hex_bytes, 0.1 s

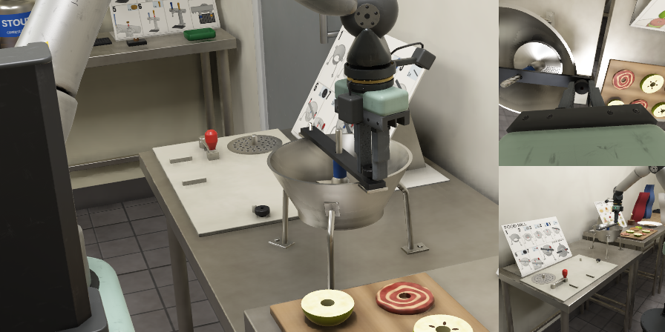R 145 437 1099, 1 100 0, 49 0 -87, 26. Base. Camera 1434, -2 36 93, 100 7 0

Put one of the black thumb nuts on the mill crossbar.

8008008007FC800A84FFF800800800
